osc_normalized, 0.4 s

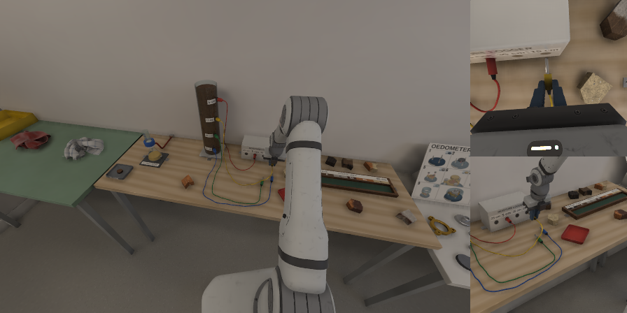R 686 -160 53, 28 -9 -96, -32 -95 0, 14. Camera 7 139 755, 73 -10 -67, -13 -99 0

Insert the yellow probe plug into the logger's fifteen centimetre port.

[0.115, -0.037, -0.004, 0.000, 0.000, 0.000, 1.00]
